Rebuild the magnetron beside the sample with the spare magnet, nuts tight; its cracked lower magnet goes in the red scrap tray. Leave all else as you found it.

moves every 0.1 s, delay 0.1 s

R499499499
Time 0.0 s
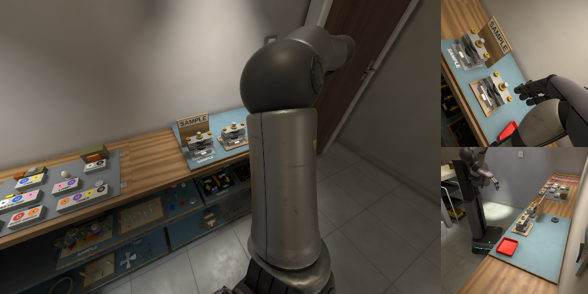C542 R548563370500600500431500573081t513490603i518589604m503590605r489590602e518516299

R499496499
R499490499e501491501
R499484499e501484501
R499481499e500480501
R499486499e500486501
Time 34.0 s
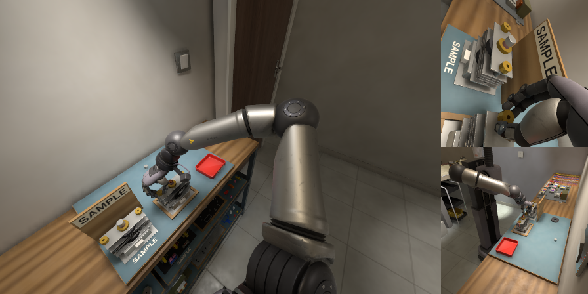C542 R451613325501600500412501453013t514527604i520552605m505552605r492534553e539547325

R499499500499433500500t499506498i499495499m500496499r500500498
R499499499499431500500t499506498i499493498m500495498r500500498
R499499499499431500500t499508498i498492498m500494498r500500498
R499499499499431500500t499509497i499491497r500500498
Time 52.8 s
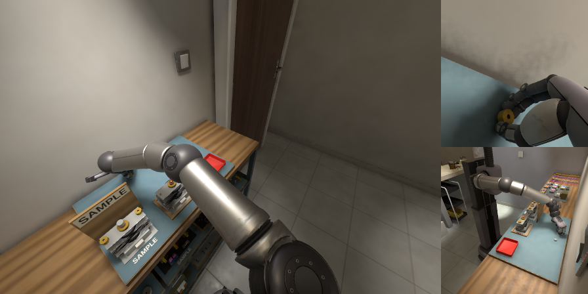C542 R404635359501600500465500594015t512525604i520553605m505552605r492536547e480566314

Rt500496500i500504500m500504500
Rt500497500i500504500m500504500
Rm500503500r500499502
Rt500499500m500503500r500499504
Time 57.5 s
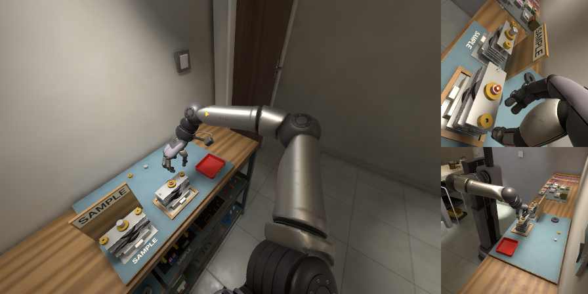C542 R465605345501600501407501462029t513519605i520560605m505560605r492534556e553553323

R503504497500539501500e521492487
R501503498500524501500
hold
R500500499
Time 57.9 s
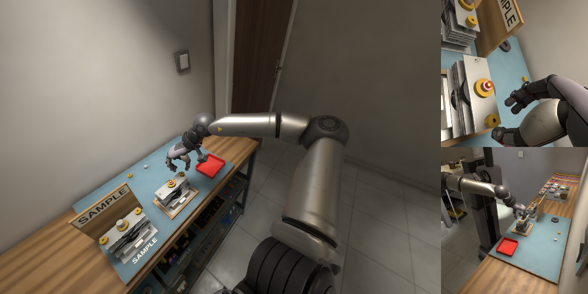C542 R466607345500600501400500503029t513519605i520560605m505560605r492534556e558551320

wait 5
R499500499
hold
hold
hold
R500507499499500499500t500501500i500499500
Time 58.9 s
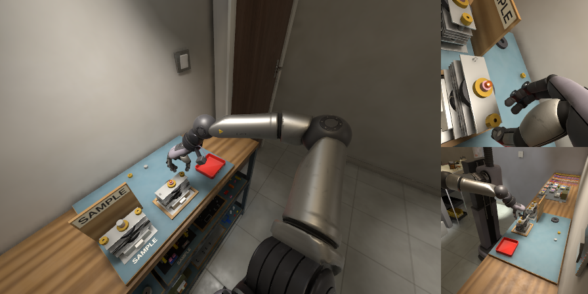C542 R466607344500600500400500506029t513519605i520560605m505560605r492534556e558551320

R500514499
R500517499
R500515499t500505500i500496500m500496500
R500510499t500506500i500494500m500490500
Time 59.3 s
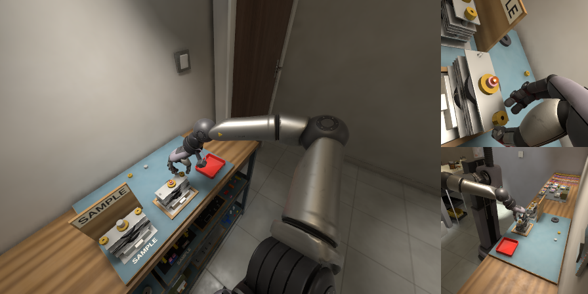C542 R466611344500600500400500506028t513519605i520559605m505560605r492534556e557551320

R500506499i500495500m500490500
Rt500505500i500495500m500495500
Rt500505500i500495500m500501500
Rt500503499i500498499m500498499
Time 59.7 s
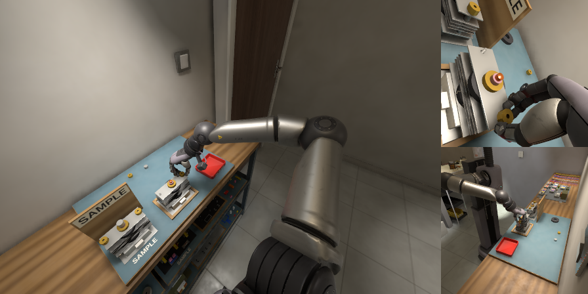C542 R466613344500600500400500506015t513525605i520553606m505552606r492534556e557552321

Rt501509497i499496498m500494498r500500498
Rt501511496i499495498m500492497
R499499499500497500500r500500497
R500499499500482500500i499493499
R500499499500464500500i499493498r500500498
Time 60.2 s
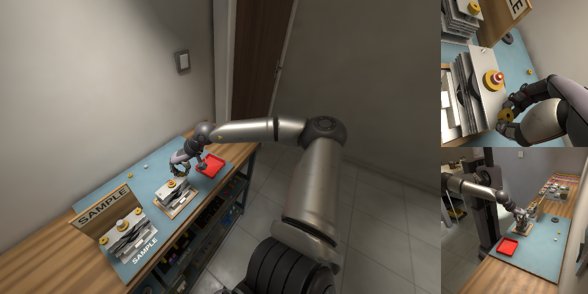C542 R466613344500600500400500505012t513528604i520553605m505551605r492534554e557552321

R500500499500447500500t501511497m500493498r500500498
R499499499500437500500r500500498
R499499499499433501500t500512496i498492497m500492497r500500498
R499499498499431501500t500513495i498491497m499491496r500500498
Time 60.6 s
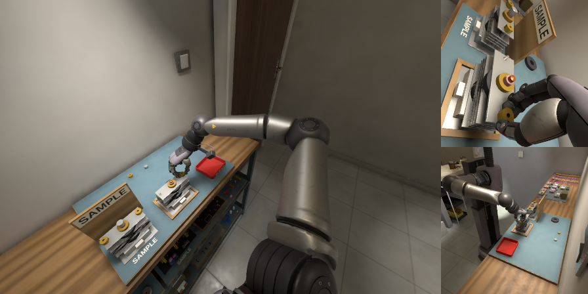C542 R466614345502600500411502454012t514528604i520553605m505552606r492534551e550555325

R500499498499431501500t500514495m499490496r500500498
R500499499499431501500r500500498
R500499499499432500500t500512496i499493498m500492497r500501498
R500499499500432500500t500509497i499494498m500494497
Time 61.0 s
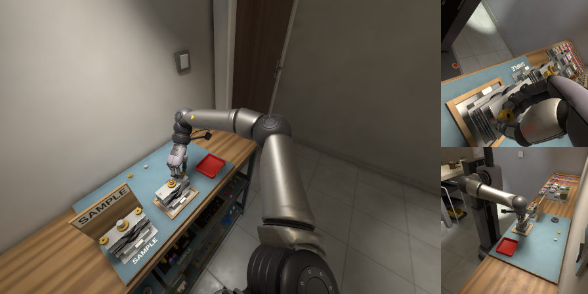C542 R466613345500600500473500404011t514528604i520553605m505551605r492534549e530556329

R500499498500432500500
R500499499500432500500r499501499
R500499499500432500500t499510497e469484489
R500499499500432500500r500501499e474471484
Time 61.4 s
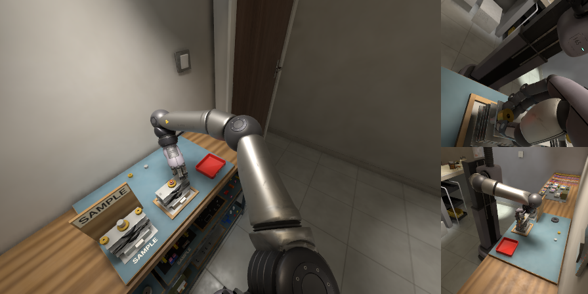C542 R466614345500600500552500415012t513527604i520552605m504551605r492535547e514556328

R500499499500432500500r500501500e481462480
R500499499500432500500
R501499499499432500500t500511497
R500499499499432500500t500513496i499493498m500493497
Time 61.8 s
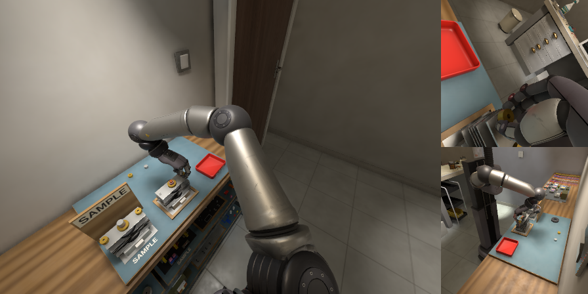C542 R466613345500600500599500490012t513527604i520552605m504551605r491536547e508544322

R501499499499432500500t500515495m500492497
R500499499500432500500t500516494i499493498e531482497
R500499499500432500500
R500499499500433500500
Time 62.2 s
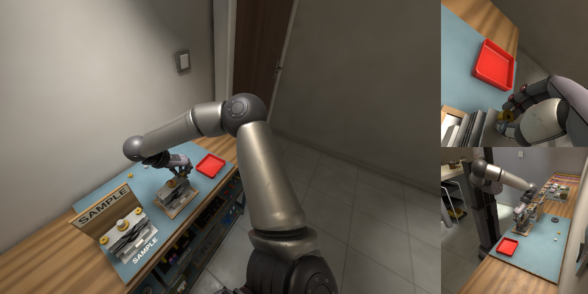C542 R466613344500600499581500558012t513527604i519551605m504550605r491536547e515539321

R500500499500433500500
R501500499500432500500
R500500499500432501500
R500499499499433501500e568531502
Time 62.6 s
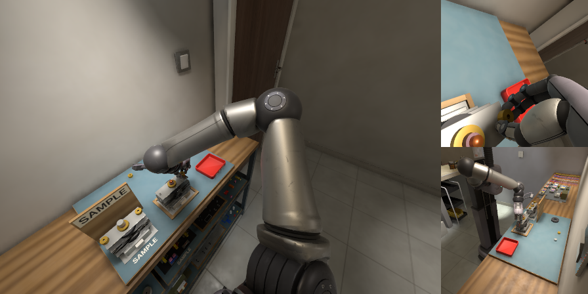C542 R466614344501600499503501600011t513527604i520552605m504550605r491536547e537539321

R500500499500437500500
R500500499500443500500t499511496i499494498m500494497
R499499499501459500500t500504499i500498499m500498499
R499499499500476501500t500499500i500501500m500501500
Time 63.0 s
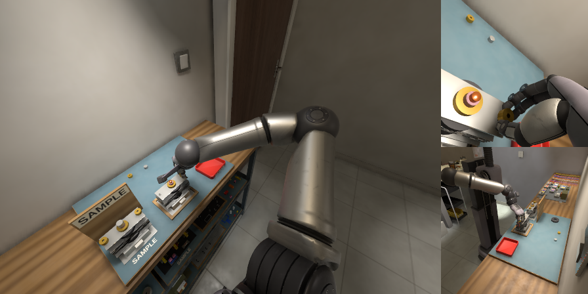C542 R466614344501600499441501581011t513528604i520552605m504550605r491536547e552548321

Rt500498500i500502500m500502500
R499500499500496500500t500497500i500503500m500503500
Rt500496500i500504500m500504500
Rt500495500m501506500r500499504
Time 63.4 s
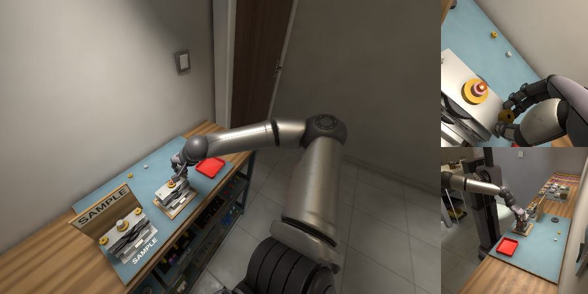C542 R466614344500600499425500566017t513525604i520555605m504553605r491536547e556551321

R500499500r500498505
Rt499498500i500501500m501503500r500498506
Rr500499505
R500499499500503500500
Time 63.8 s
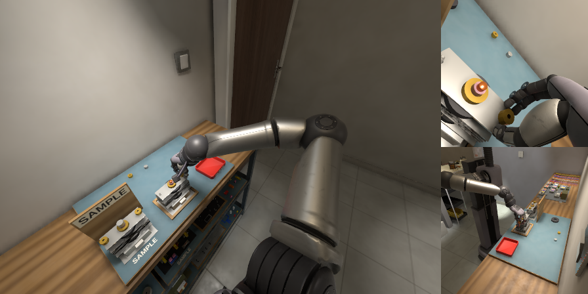C542 R466614344500600500425501566025t513521604i520557605m505558605r491535552e556551321

R500500499500519500500e490494502
R499500499500537499500r500500501
R498499499501553499500
R498499498501562499500
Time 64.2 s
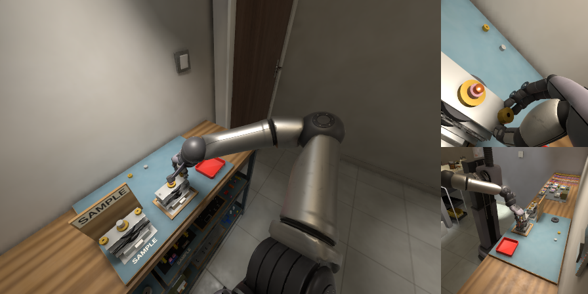C542 R466614344501600499445502583025t512521604i520558605m505559605r491534555e549546321

R498499499501567500500
R498499499502569500500e436483500
R499499499502569500500
R499499499501569500500
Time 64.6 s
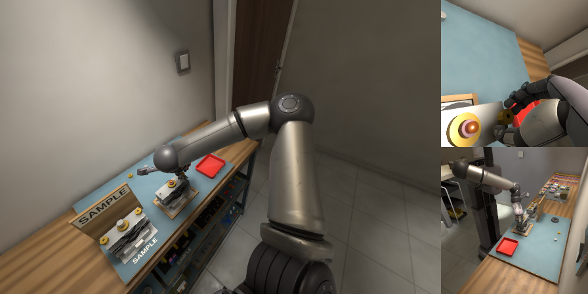C542 R466614344501600499511501599025t512521604i520558605m505559605r491534555e533539322

R499499499501568500500
R499499499501568499500
R499499499501568499500
R499499499500568499500
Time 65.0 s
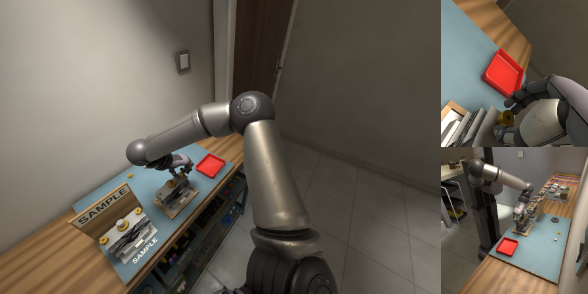C542 R466613345500600500581500559025t512521604i520558605m505559605r491534555e515539321

R500499499500568500500e476513500
R500499499500568500500
R500499499501568500500
R500499499501568500500
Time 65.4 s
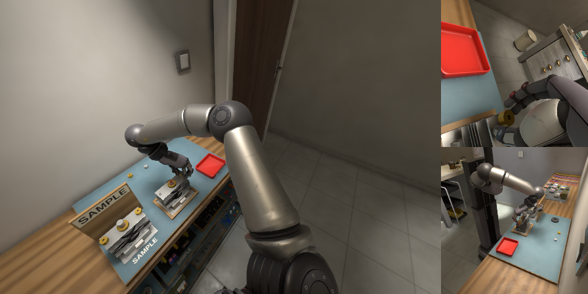C542 R466613345500600499596500471025t512521604i520558605m505559605r491534555e506546322

R500499499501568499500
R500499500500568499500
R501499499500568500500e538511514
R501499499500568500500e554516515
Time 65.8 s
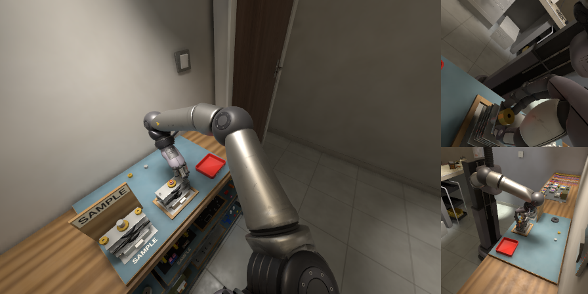C542 R466613345501600500553500415025t512521604i520558605m505559605r491534555e509549324

R501499498500568500500e563518513
R501498498500569499500
R500498498500569500500
R500498498500569500500
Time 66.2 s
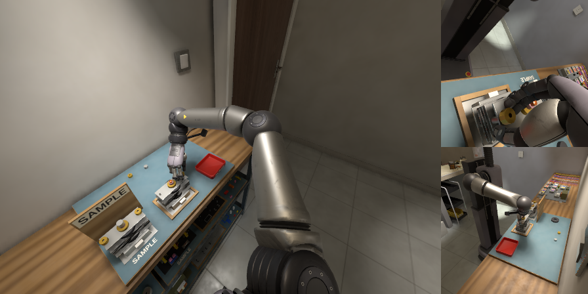C542 R466614345501600500464501407025t512521604i520558605m505558605r491534555e534553328

R500499498500568500500
R500499498500568500500t500503500i500496500m500496500
R499499497500564501500t500504500m500495500
R498498497500557501500i500496500m500495500
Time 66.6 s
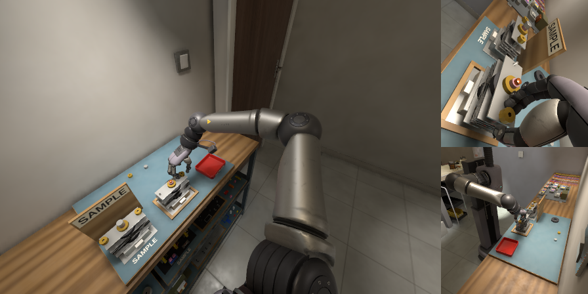C542 R466614345502600500411502454024t512521604i520557605m505558605r491534555e548552324

R498498498500540501500t500503500i500501500m500495500
Rt500503500m500499500e504487492
R499499500500493500500t500503500i500502500
R500500500500468500500i500497500m500498499
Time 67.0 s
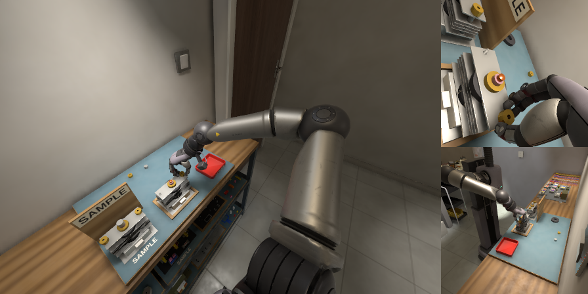C542 R466613344501600500400501505017t513525604i520555605m505553606r491534555e554544319

R500500501499448500500t501506498i499494499m500496498r500500498
R500500500499437501500m500495498
R499499499499432501500t501506498i499495499m500495498r500500498
R499499498499431501500t500506498i499494498m500495498r500500498
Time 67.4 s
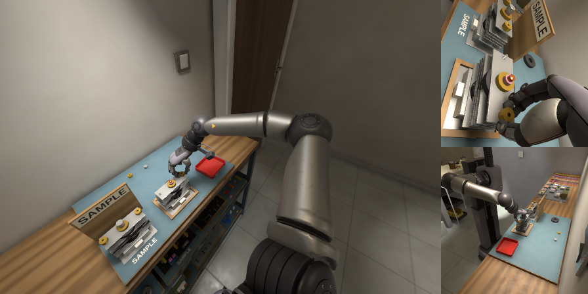C542 R466614345502600500414501448013t514528603i520554605m505552605r491534553e545553326

R499499498499431501500t500508497i499494498m500495498r500500498
R499499498499431501500t500509497i499493498m500494498r500500498
R500498498499431501500m500495498r500500498
R500498498500431500500r500500498
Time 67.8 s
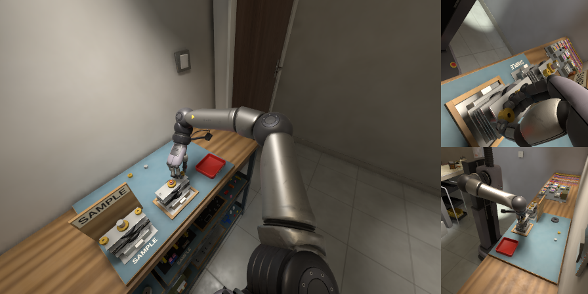C542 R466614345501600500470500405012t514528603i519553605m505552605r491534552e530555329

R500499499500431500500r500500498
R500499499500432500500i500495498r500501498
R500499499500432500500e470489490
R500499498500432500500e475475485
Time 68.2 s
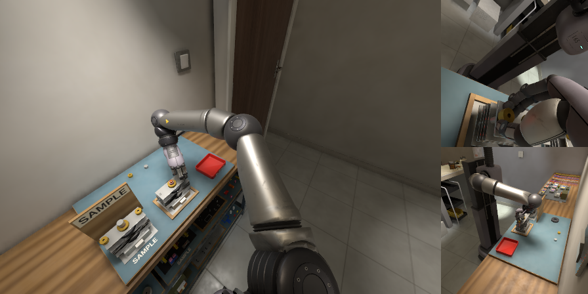C542 R466614345500600500550500414012t513528603i520553605m505552605r491534549e514555328

R500498499500432500500t500509497r500501498e482466482
R501498499500432500500
R501499499500431500500
R501499499500431500500
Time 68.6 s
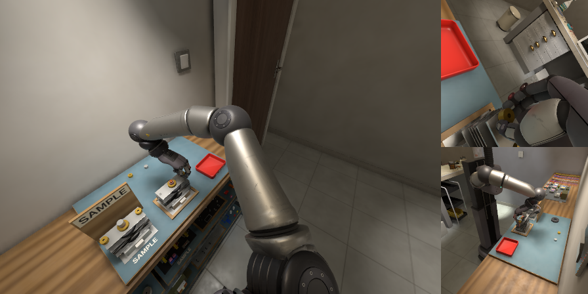C542 R466614345500600500597500478012t513528603i520553605m505552605r491536547e507546323

R501499499499431500500t500511497i499495499m500494498
R501499499499432500500
R500499499500432500500
R500499499500432500500
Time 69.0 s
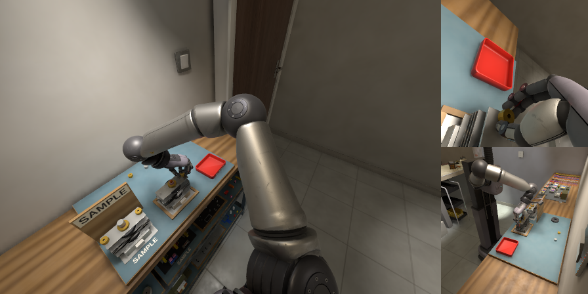C542 R466614344500600499576500565012t513527604i520552605m505551605r491536547e518539322

R500499499500432500500
R500499499500432500500
R500499499500432500500
R500500499500432501500e567529500
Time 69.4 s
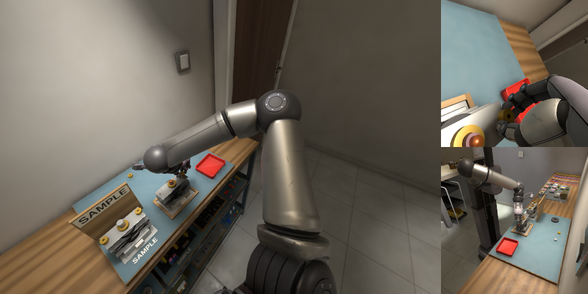C542 R466614344501600499514501599012t513527604i520552605m505551605r491536547e532539322

R500500499500436501500
R500499499500443501500t500509497i499496499m500497499
R499499499501459500500t500503499i500499499m500499499
R499499499501476500500t500499500i500501500m500501500
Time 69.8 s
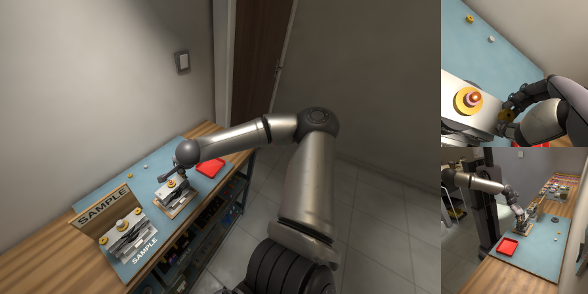C542 R466613344500600499441501581012t513528604i520553605m505551605r491536547e553548321

R499500499500489500500t500497500i500502500m500502500
R499499499500496500500t500496500i500503500m500503500e502507501
Rt500496500i500503500m500503500e501505501
Rt500498500i500502500
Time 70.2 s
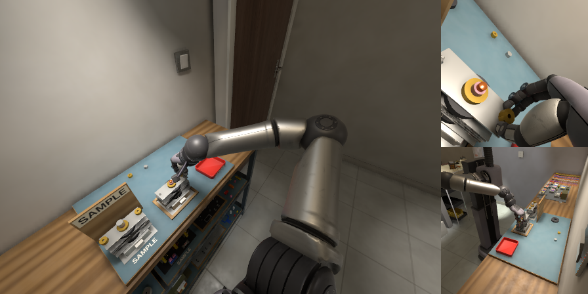C542 R466613344500600500425500566017t513525604i520554605m505554605r491536547e557551321

Rt500498500m500503500r500499502
R500500499500503500500i500501500r500498505
R499500499500518499500r500498506
R499500499500537499500t500498500i500501500r500499505
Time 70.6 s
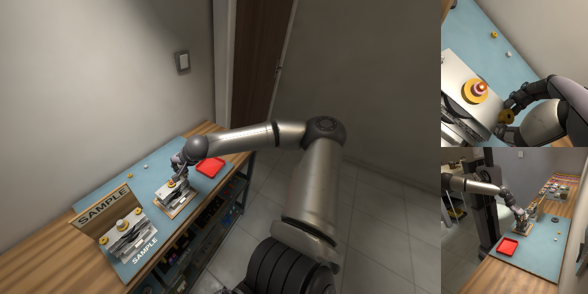C542 R466613344500600500426500568023t513522604i520557605m505557605r491534550e556551321

R499499499500554499500r500500504
R498499499501563500500
R498499500501567500500i500501500r500500502
R499499500502568500500t500500501e435482500
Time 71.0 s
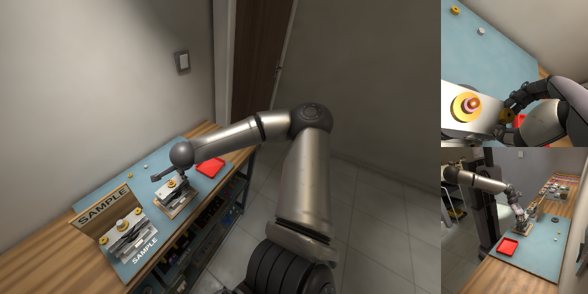C542 R466614344501600499480501598025t513521604i520557605m505558605r491534554e539541322

R499499499501568500500
R499499499501568500500
R499499499501569499500
R499499499501569499500
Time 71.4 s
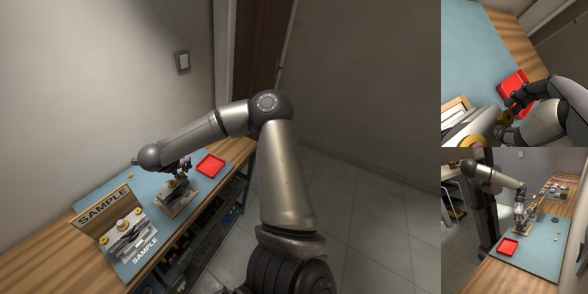C542 R466613344500600499550501587025t513521605i520558605m505558605r491534555e523538322

R499499498501568499500
R499499498501568500500e470513500
R499499499501568500500e476512499
R500498499500568500500
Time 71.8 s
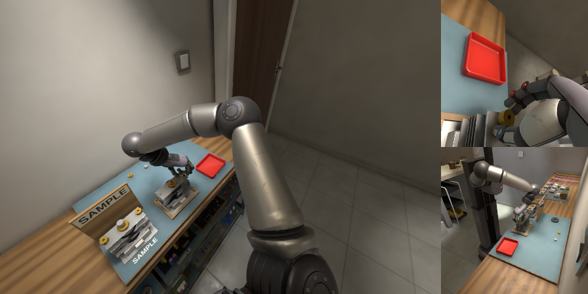C542 R466614344500600500599500512025t513521605i520558605m505558605r491534555e508543321

R500498499500568500500
R500499500500568500500
R500499500500568499500
R501499499500568499500
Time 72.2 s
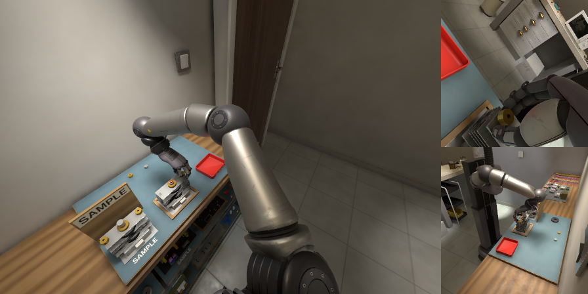C542 R466613345500600500576500435025t513521605i520558605m505558605r491534555e507548324

R501499499500568499500e537509512
R501499498501568500500e552512514
R501499498500568500500e565518512
R501498498500569500500
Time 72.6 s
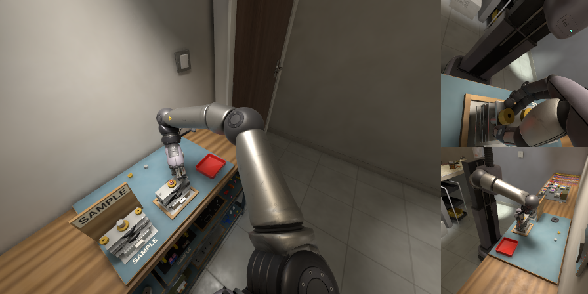C542 R466614345501600500515500401025t513521605i520558605m505558605r491534555e517551327

R501498499500569500500
R500497498500569500500
R500498497500568500500e557499487
R499499497500567500500t500505500i500497500m500496500
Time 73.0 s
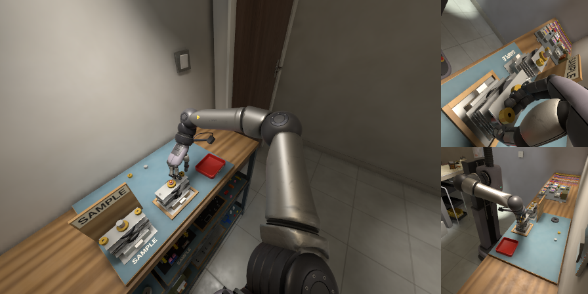C542 R466613345501600500437501422025t513521605i520558605m505558605r491534555e539553327

R499499498500564500500t500506500i500496500
R498499498500557501500m500495500
R498498498500541502500t500504500i500496500m499500500
Rt500501500i500498500m500499500
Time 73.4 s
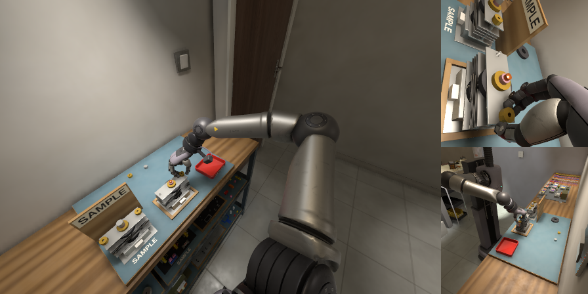C542 R466613345502600500401502488017t513526605i520555605m505555605r491534555e554549321

R499499499499493500500t501505498i499499500m500498499
R499500500499467499500t501510497i499498499m500496498r500500498
R499500501499448499500t501508497
R499499501499437501500m500497499r500500497
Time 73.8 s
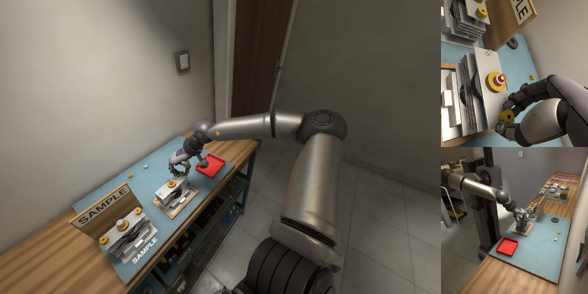C542 R466613345502600500401502484013t513528604i520554605m505553605r491534554e552552323

R498499499499433501500t499507498i499496499m500496499
R498499499499431502500t499508498i499495499r500500498
R498499498499431502500t499509497i499494498m500495498r500500498
R499499498499431501500t499511496m500495498r500500498
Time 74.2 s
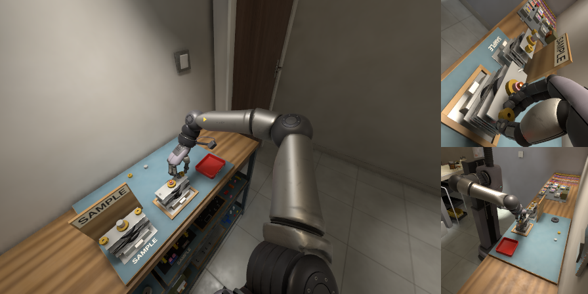C542 R466613345501600500442500418013t514528604i519554605m505553605r491534552e535554328

R499499498500431501500r500500498
R499499498500431500500t498512496r500501498
R499498498500431500500
R500498498500431500500
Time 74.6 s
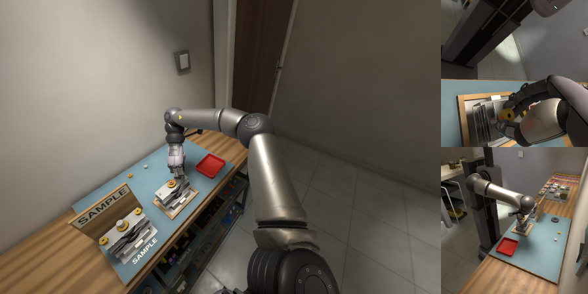C542 R466613344500600499511499401012t514528604i519553604m505552604r491534550e521556329

R500499498501431500500r500501498e471488490
R500499498501431500500e475475485
R500498498501431500500e482466482
R501498498501431500500
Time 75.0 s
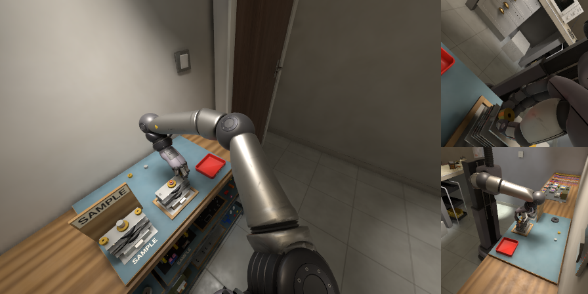C542 R466613344499600499580500440012t513529604i519553604m505552604r491535548e509552325

R501498499501431500500
R502499499501431500500
R502499499501431500500
R502499499501431500500
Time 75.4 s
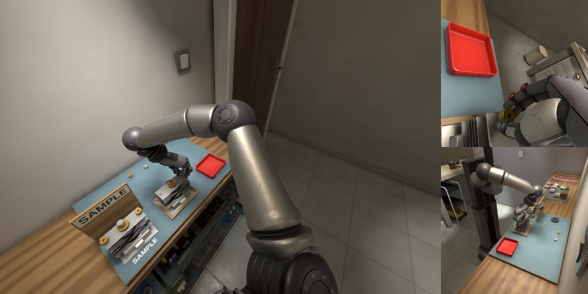C542 R466613344500600499598500518012t513529604i519553604m505553604r491536547e509543322

R501499499500431500500
R501499500500431501500
R501499500500431501500
R501499500500431501500
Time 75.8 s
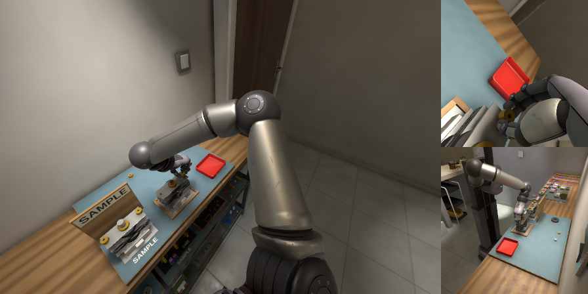C542 R466613344501600499544500590012t512528604i519553604m505552604r491536547e527538322

R501499500500431501500
R501499500500432501500
R501499500500436501500e561535498
R500499500500443501500t499509497i500497499m500496499
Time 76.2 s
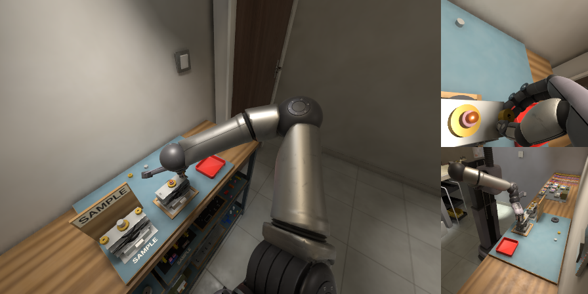C542 R466613344501600499474501596012t512528604i519553604m505552604r491536547e544543322

R500499500500459501500t499503499i500499500m500499500
R499499500500475501500t500499500i500501500m500501500
R499499500500489501500t500498500i500502500m500502500
Rt500497500i500503500m500503500
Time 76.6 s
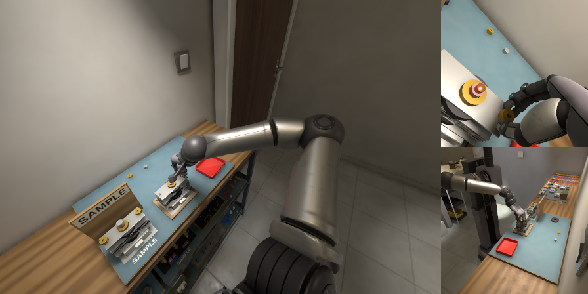C542 R466613344501600500426501567015t513527604i520554605m505553605r491536547e556552321

Rt500497500m500503500
Ri499500500
Rt500497500i500499500r500499502
R499500499500503500500t500497500i500500501m500501500r500499504
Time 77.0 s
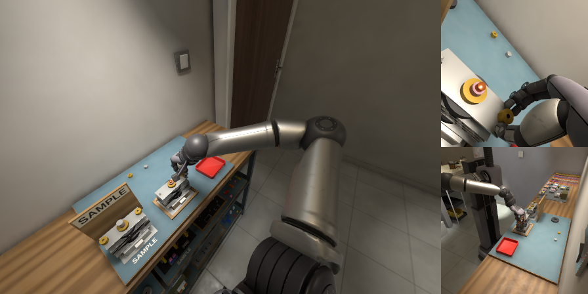C542 R466613344500600499425501566020t513523604i519556604m505556605r491535547e557552321

R499500498500518500500i501502500m500501500r500498505
R499500498500537499500i500502500r500499505
R499499499501553499500i500502500m500501500r500499504e459472504
R498499499501563500500m500501501r500500503
